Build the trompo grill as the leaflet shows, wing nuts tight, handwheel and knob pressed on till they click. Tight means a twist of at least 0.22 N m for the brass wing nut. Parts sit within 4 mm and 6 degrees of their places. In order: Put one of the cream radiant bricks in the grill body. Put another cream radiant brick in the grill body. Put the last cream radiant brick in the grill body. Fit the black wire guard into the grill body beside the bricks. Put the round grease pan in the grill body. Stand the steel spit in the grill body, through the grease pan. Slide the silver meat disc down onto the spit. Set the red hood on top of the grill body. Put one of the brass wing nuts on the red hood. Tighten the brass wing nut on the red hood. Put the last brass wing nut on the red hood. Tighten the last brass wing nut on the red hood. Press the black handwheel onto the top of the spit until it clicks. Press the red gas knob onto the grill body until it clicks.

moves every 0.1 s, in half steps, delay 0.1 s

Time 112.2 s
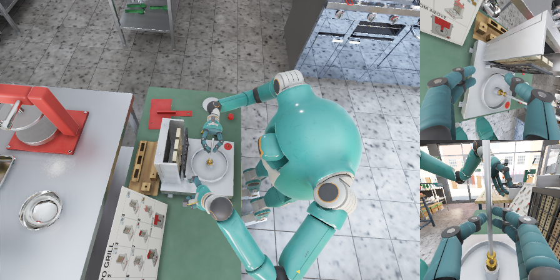C561 R514736367493498400400501507008t500487645i512512646m488512646e583750460 L494727318457577548493444583050t500534646i512467647m488467647e566710239

Rt500492500
Rm500507500
hold
Ri500502500
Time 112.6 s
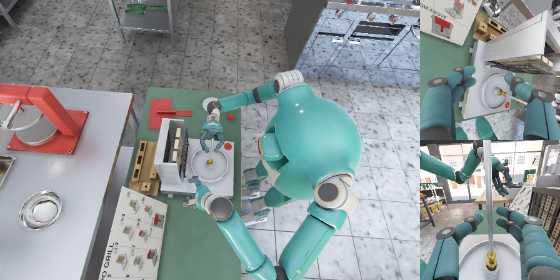C561 R514736367493498400400501507024t500479645i512520646m488520646e583750460 L494727318457577548493444583050t500534646i512467647m488467647e566710239

R501500514
R504500538
R505502552
R505502549
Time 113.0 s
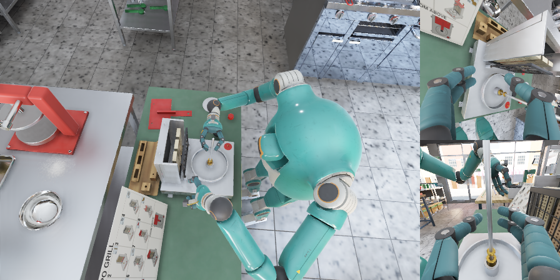C561 R514736372493499400400501507025t500478645i512521646m488521646e585748463 L494727317457576548493444583050t500534646i512467647m488467647e566710239

R504500535
hold
hold
hold
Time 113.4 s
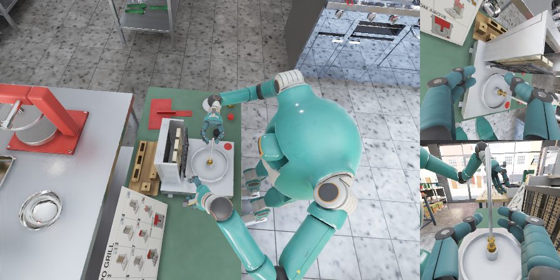C561 R515737378493499400400501507025t500478645i512521646m488521646e587747465 L494727318457576548493444583050t500534646i512467647m488467647e566710239

hold
R499502508516502498500t500495500i500504500m500505500
R498506517535506496500t500490500i500510500m500510500
R497508522548508493500
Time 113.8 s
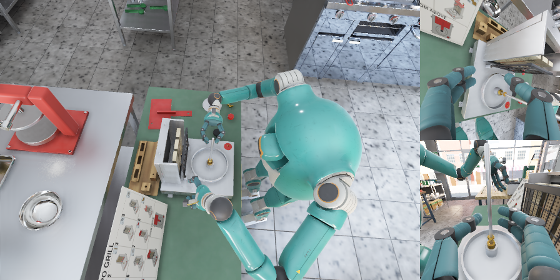C561 R514737380491511401400501509033t500474645i512524646m488524646e586743471 L494727317457576548493444583050t500534646i512467647m488467647e566710239

R495508524554508491500
R495508524557508492500
R494512525557510492500
R495514529555510490500
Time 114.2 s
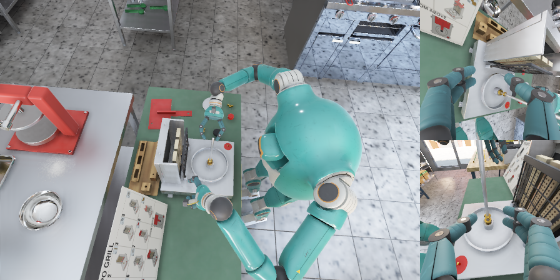C561 R513740386487550415401501516045t500468645i512531646m488531646e575723485 L494727318457577548493444583050t500534646i512467647m488467647e566710239

R494516535554508489500
R494524545556506487500
R494530555556506487500
R496538566556504487500
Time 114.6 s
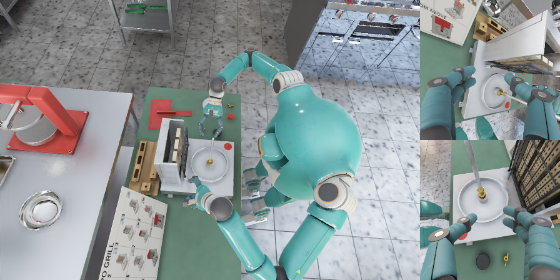C561 R512746396488581443402501521045t500468645i512531646m488531646e562707489 L494727317457577548493444583050t500534646i512467647m488467647e566710239

R499544577556500487500
R503546586556496487500
R508548590554494489500
R511548590554494489500
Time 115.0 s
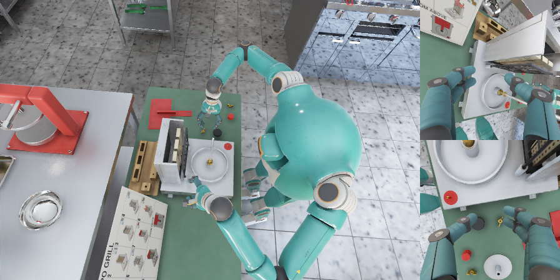C561 R512756415497598481402500520045t500468645i512531646m488531646e556699489 L494727318457577548493444583050t500534646i512467647m488467647e566710239

R514548590555494490500
R514548590555492490500
R515548592555492490500
R516550593557494492500
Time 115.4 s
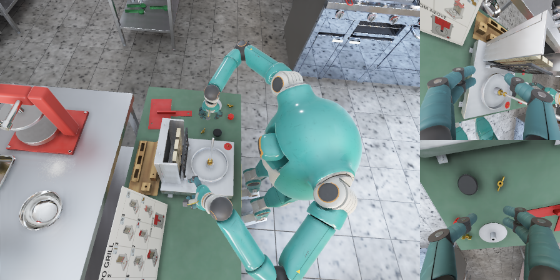C561 R515767437504597522401500515045t500468645i512531646m488531646e552700486 L494727318457577548493444583050t500534646i512467647m488467647e566710239

R516550593557494492500
R517548591552492493500e487514490
R513544583546492495500e490510490
R511536567538494496500
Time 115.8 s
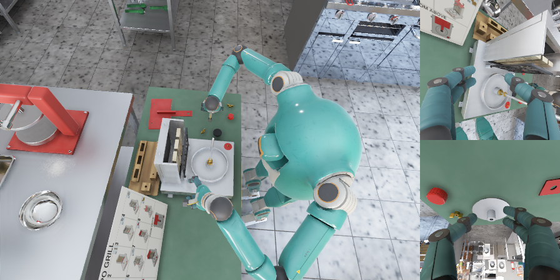C561 R519777458506581558400501509045t500468645i512531646m488531646e550703484 L494727317457577548493444583050t500534646i512467647m488467647e566711239

R508524547526496498500
R507516525514498499500
hold
hold
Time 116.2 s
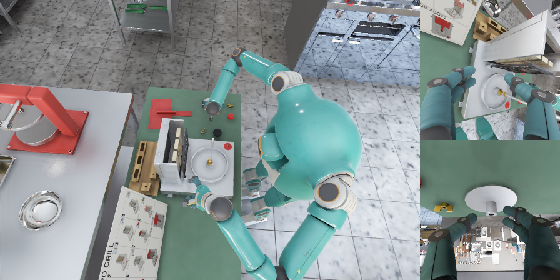C561 R520780465505573568400500507045t500468645i512531646m488531646e550706483 L494727318457577548493444583050t500534646i512467647m488467647e566710239

hold
hold
R498514517t500502500i500498500m500498500
R497526532t500513497i500490498m500491498
R498530534t500503500i500497500m500498500
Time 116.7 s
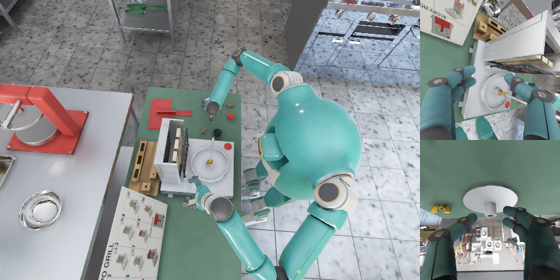C561 R519783468505573568400500507041t500471645i512529646m488529646e551705484 L494727317457576548493444583050t500534646i512467647m488467647e566710239

R502528526t500514496i500489498m500489498
R501516514t500496501i500502501m500501501
Rt500496501i500502501
hold
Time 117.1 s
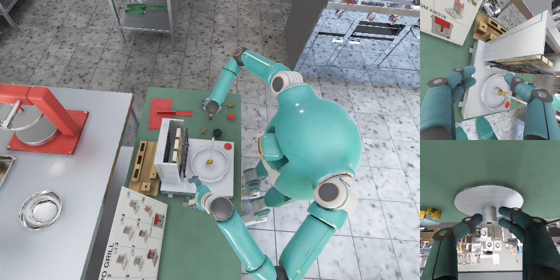C561 R519786472505573568400500507032t500475644i512524646m488524646e553706485 L494727317457576548493444583050t500534646i512467647m488467647e566710239

Rt500502501i500498501m500497500
Rt500503501i500497501
Rt500504500m500496500
Rt500505500i500496500m500496500
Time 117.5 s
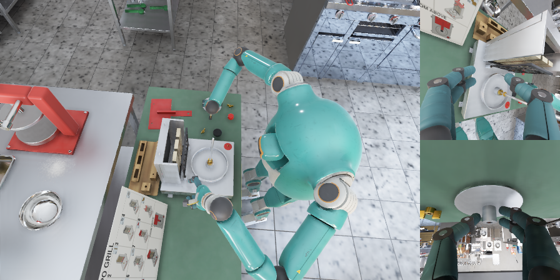C561 R519786472505573568400500507030t500476646i512523647m488522646e553706485 L494727317457576548493444583050t500534646i512467647m488467647e566710239

Rt500505500i500495500m500496501
Rt500502500i500495500m500496500
Rt500499500i500495500m500496500
Ri500495500m500495500
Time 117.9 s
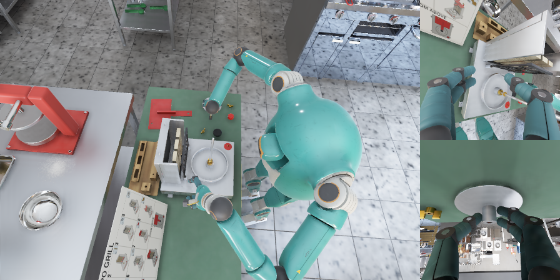C561 R519786472505573568400500507024t500478646i512519647m488518647e553706485 L494727317457577548493444583050t500534646i512467647m488467647e566710239

Ri500495500m500495500
Ri500495500m500495500
Ri500495500m500495500
Ri500495500m500495500
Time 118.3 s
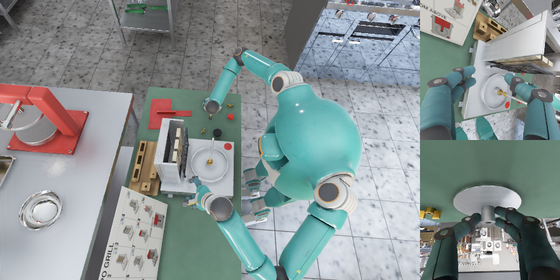C561 R519786472505573568400500507021t500475646i512514647m488514647e553706485 L494727317457576548493444583050t500534646i512467647m488467647e566710239

Ri500495500m500500499
Ri500495500m500501500
Ri500494500
Rt500507498i500496498m500495499
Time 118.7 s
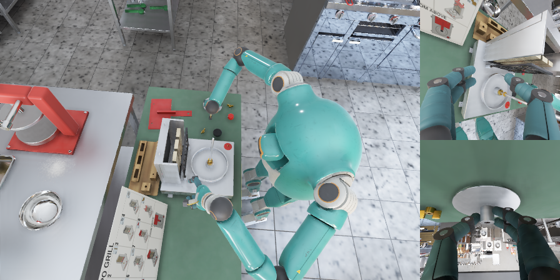C561 R519786472505573568400500507021t500474646i512511647m488514647e553706485 L494727317457576548493444583050t500534646i512467647m488467647e566710239

Rt500519493i500488494m500486494
Rt500530486i500480489m500478489
Rt500530486i500479490m500479490
Rt500524490i500483492m500483492
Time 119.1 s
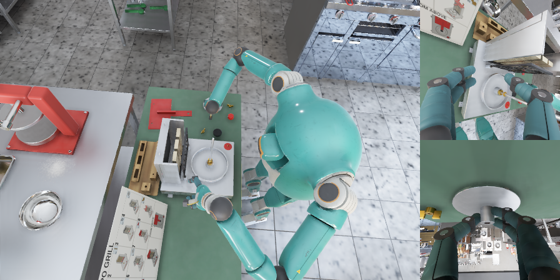C561 R519786472505573568400500507016t500477645i512510646m488511646e553706485 L494727318457576548493444583050t500534646i512467647m488467647e566710239

Rt500526488i500481490m500481491
Rt500529486i500479489m500479489
Rt500531485i500478488m500478489
R500498500
R491476495500494500500
R479450486500486500500
R458430475500472500500
R442422461500460500500t500527488i500480490m500479490
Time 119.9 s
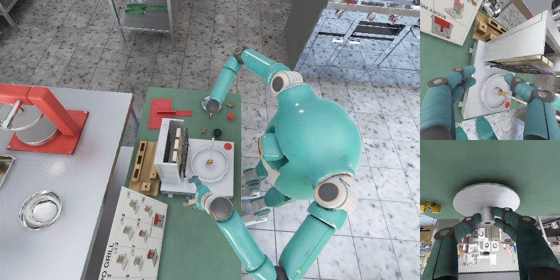C561 R516779469500573568400500500015t500478645i512509646m488512646e551701485 L494727318457577548493444583050t500534646i512467647m488467647e566710239

R435418454500454500500t500529486i500478488m500477488
R438418452502454499500
R439416451503454500500
R441414447501452502500
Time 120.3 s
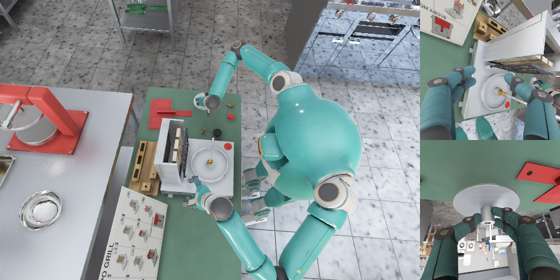C561 R502762459477573564406500466015t500478645i512509646m488511646e546693484 L494727318457577548493444583050t500534646i512467647m488467647e566710239

R446416446500452500500e482454496
R449416443500452500500e484452495
R452414441500452500500
R455412439500452500500
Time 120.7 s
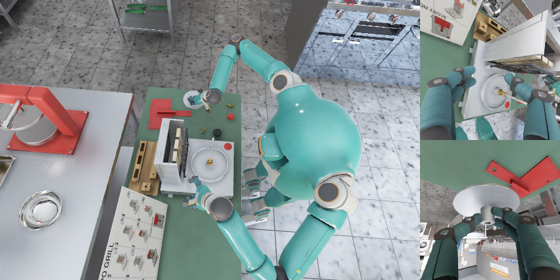C561 R490743446456573552424500435015t500478645i512509646m488511646e543684483 L494727318457577548493444583050t500534646i512467647m488467647e566710239

R460414435500452500500
R463416432500452500500
R468416429500452500500
R474416427500452500500
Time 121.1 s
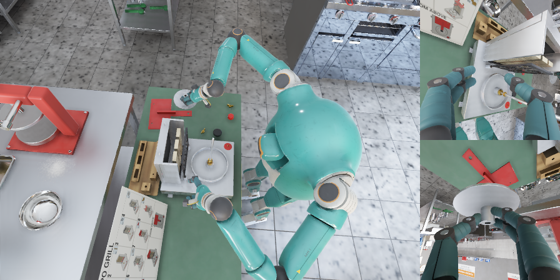C561 R481724431440574532452500412015t500478645i512509646m488511646e540676482 L494727318457577548493444583050t500534646i512467647m488467647e566710239

R481416423501450502500
R487418421501450502500
R495424421500450500500
R501428423500450500500
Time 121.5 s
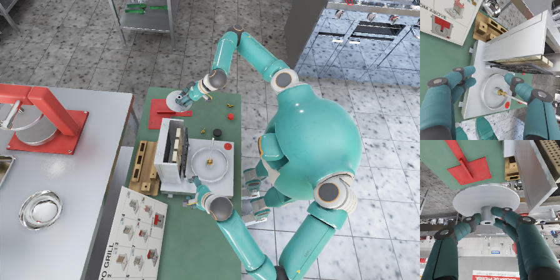C561 R477706413432573509488500401015t500478645i512509646m488511646e537671479 L494727318457577548493444583050t500534646i512467647m488467647e566710239

R508436425500450500500
R516442429500450500500
R524452433500450500500
R530462437500448500500e502484499
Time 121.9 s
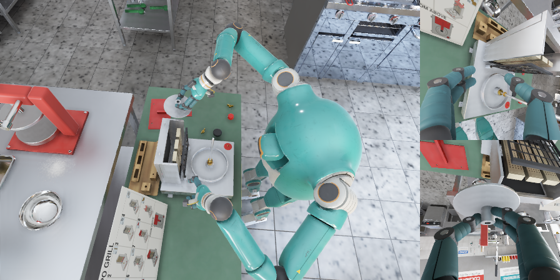C561 R479693396434573483525500403015t500478645i512509646m488511646e535667477 L494727318457577548493444583050t500534646i512467647m488467647e566710239

R535472443500448500500
R538476448500450500500
R542486453500450500500
R543494457500450500500
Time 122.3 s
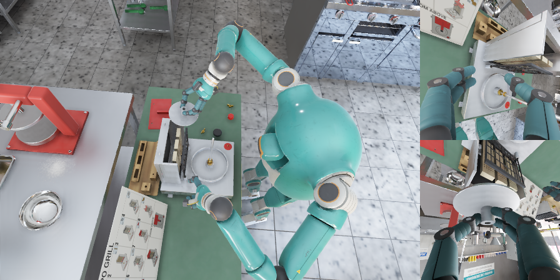C561 R488687384445573460560500420015t500478645i512509646m488511646e535666477 L494727318457576548493444583050t500534646i512467647m488467647e566710239

R546502462500450500500
R548508463500448500500
R550516467499448498500m500476487
R551520468499448498500
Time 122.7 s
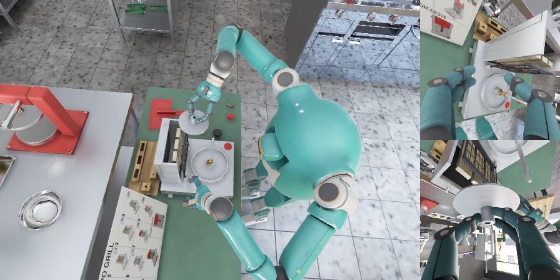C561 R498688375464573442585500448015t500478645i512509646m488511646e536669477 L494727318457576548493444583050t500534646i512467647m488467647e566710239

R552528470500450500500
R554532471500452500500
R547532476500460500500
R535526483500470500500
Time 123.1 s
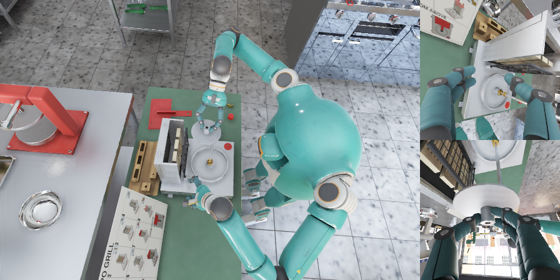C561 R510694368488573433598500482015t500478645i512509646m488511646e533676476 L494727318457577548493444583050t500534646i512467647m488467647e566710239

R518514491500482500500e495508496
hold
hold
R500498500
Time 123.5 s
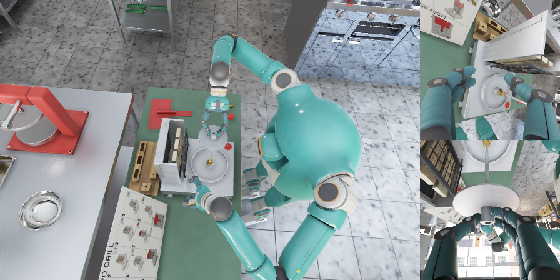C561 R514697366495573432600500493015t500478645i512509646m488511646e532677475 L494727318457577548493444583050t500534646i512467647m488467647e566710239

hold
hold
hold
R500502500506500498500
R500508500511500494500
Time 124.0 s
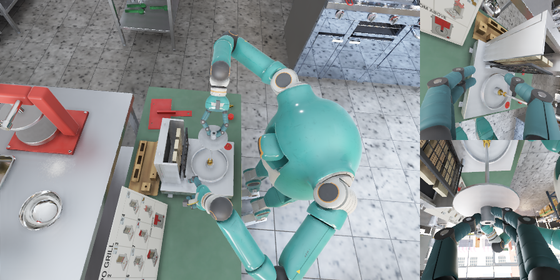C561 R514697366496574433600499493015t500478645i512509646m488511646e532677474 L494727318457577548493444583050t500534646i512467647m488467647e566710239

R499514498509500495500
R500518500506500498500
R500524500
R500532500
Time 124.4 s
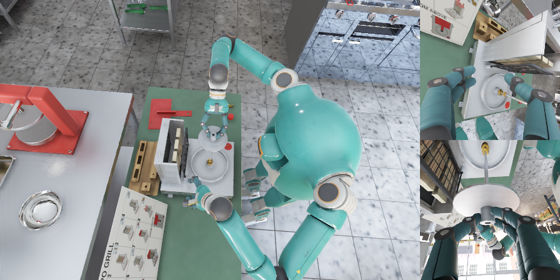C561 R514701366497578437600497492015t500478645i512509646m488511646e530678473 L494727317457577548493444583050t500534646i512467647m488467647e566710239

R502548499
R500562500
R500570500
R500570500499500498500
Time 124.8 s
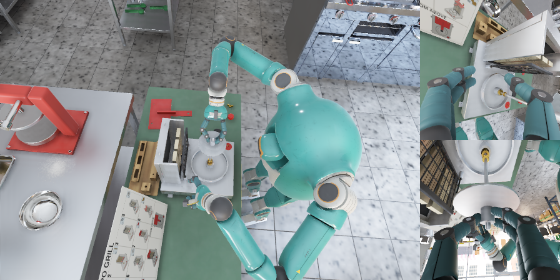C561 R514714366497578437600497493015t500478645i512509646m488511646e531685474 L494727318457577548493444583050t500534646i512467647m488467647e566710239

R502572499
R499572498
R499572498
R500572500
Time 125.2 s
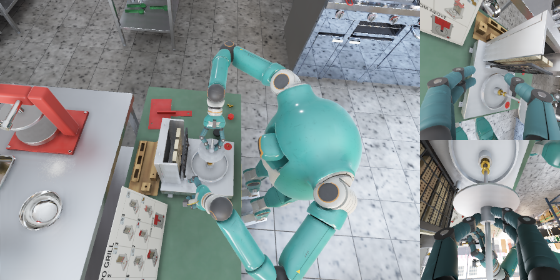C561 R514730366498578437600497493015t500478645i512509646m488511646e533693474 L494727318457577548493444583050t500534646i512467647m488467647e566710239

R500572500
R499570498498502501500e510532500
R500564497
R499554498
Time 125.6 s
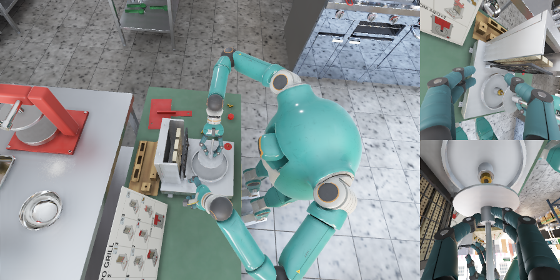C561 R515746366498578437600497492015t500478645i512509646m488511646e536701475 L494727318457577548493444583050t500534646i512467647m488467647e566711239

R499540498
R500528497
R499514496
R498504497
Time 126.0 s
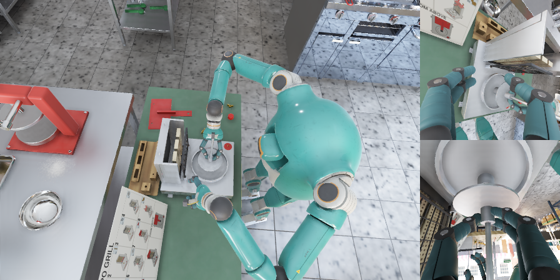C561 R515753366497578437600497492015t500478645i512509646m488511646e537704474 L494727318457577548493444583050t500534646i512467647m488467647e566711239

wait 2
R498498497500500500500t500515495i500489495m500487494
Rt500500501i500499500m500499500
Rt500498500i500501500m500501500
Rt500497500i500503500m500502500
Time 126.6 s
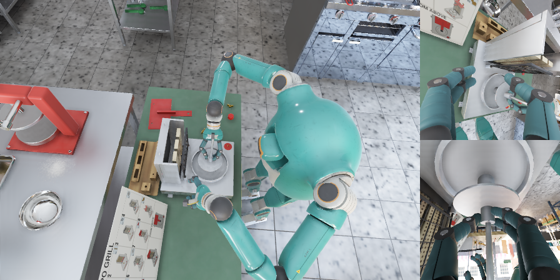C561 R515753366497578437600497492017t500477645i512510646m488513647e537705474 L494727318457577548493444583050t500534646i512467647m488467647e566711239

Rt500497499i500504499m500503499
Rt500492500i500513500m500512500
R500500500t500491500i500518500m500514500
Rt500494501i500515501
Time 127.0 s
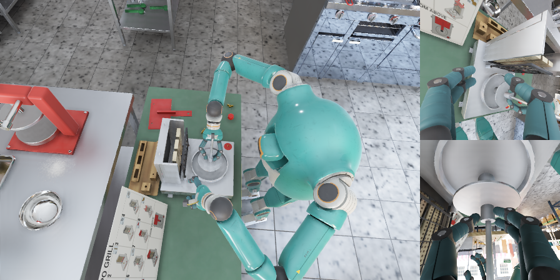C561 R514753366497578437600497492030t500471645i512518646m488519646e537705474 L494727317457577548493444583050t500534646i512467647m488467647e566711239

Rt500500501i500508500m500506500
Rt500504500i500502500
R501492512
R503478530t500502500
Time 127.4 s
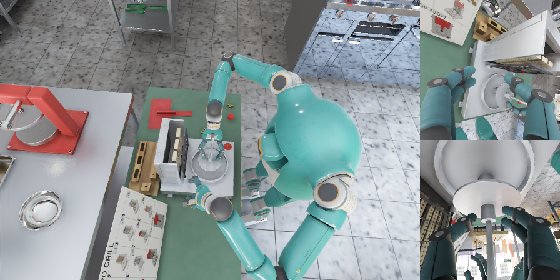C561 R514753366497578437600497492041t500470646i512529646m488528647e537704475 L494727317457577548493444583050t500534646i512467647m488467647e566711239

R503472540
R502472539
R502480526
hold
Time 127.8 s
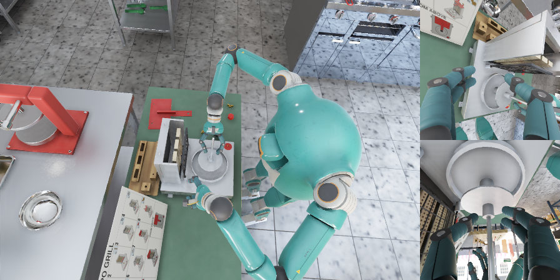C561 R515747374497578437600497492040t500471646i512529646m488528647e542696481 L494727318457576548493444583050t500534646i512467647m488467647e566711239

hold
hold
hold
hold
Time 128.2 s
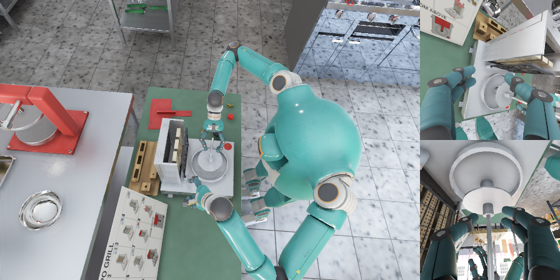C561 R515747374497578437600497492040t500471646i512529646m488528647e542696481 L494727317457577548493444583050t500534646i512467647m488467647e566711239

hold
hold
hold
hold
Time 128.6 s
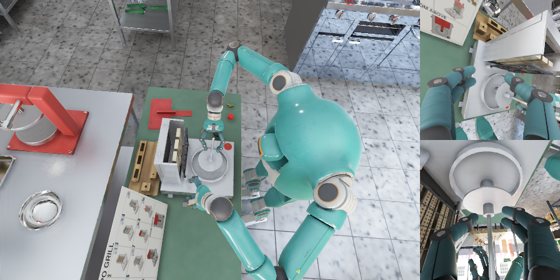C561 R515747374497578437600497492040t500471646i512529646m488528647e542696481 L494727318457577548493444583050t500534646i512467647m488467647e566711239

R496504511503514490500t500503500i500498500m500498500 L511488491507492490500
R490508520503530480500t500504499 L524474482515482481500
R488508527505540474500t500513496i500491498m500491498 L532464473521474471500
R488510530505546471500t500503499i500498500m500498500 L538460468523470465500
